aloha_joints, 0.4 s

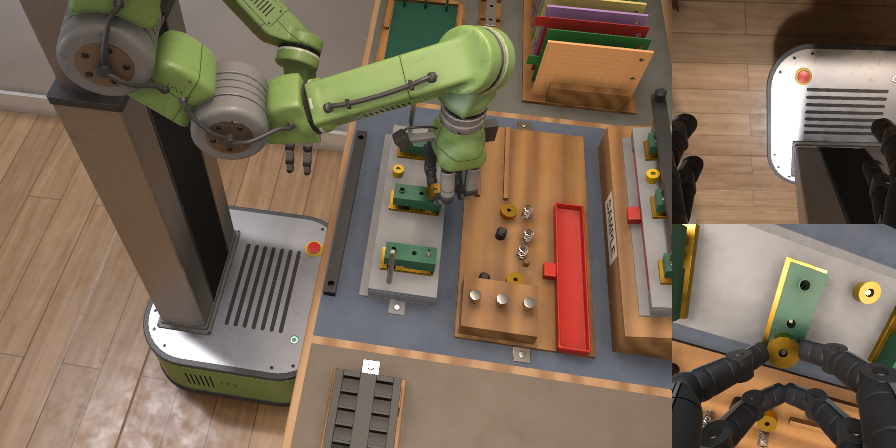R joints -13 -25 55 80 126 141 29, 417 -122 891, 0 0 -100, -33 94 0, 18, tips 17 -17 145, 18 17 145, -18 5 144, -18 -5 144. L joints -22 -41 8 85 163 61 -85, 126 179 603, 0 0 -100, 0 -100 0, 126, tips 18 74 147, 18 -74 147, -18 -74 147, -18 74 147. Torso joints 770. Base. Camera 357 -750 1692, -10 55 -83, 99 17 -1
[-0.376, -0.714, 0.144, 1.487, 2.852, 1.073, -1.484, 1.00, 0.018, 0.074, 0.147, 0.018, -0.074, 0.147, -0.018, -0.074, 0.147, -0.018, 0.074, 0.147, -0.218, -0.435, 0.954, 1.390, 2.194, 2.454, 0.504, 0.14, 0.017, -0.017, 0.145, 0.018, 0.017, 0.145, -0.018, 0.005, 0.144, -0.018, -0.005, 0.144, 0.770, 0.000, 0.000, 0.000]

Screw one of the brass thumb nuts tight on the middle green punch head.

[-0.375, -0.711, 0.142, 1.482, 2.854, 1.069, -1.484, 1.00, 0.018, 0.074, 0.147, 0.018, -0.074, 0.147, -0.018, -0.074, 0.147, -0.018, 0.074, 0.147, -0.191, -0.395, 0.870, 1.458, 2.156, 2.503, 0.974, 0.02, 0.018, 0.011, 0.131, 0.018, -0.022, 0.122, -0.018, -0.029, 0.120, -0.018, 0.029, 0.120, 0.771, 0.000, 0.000, 0.000]
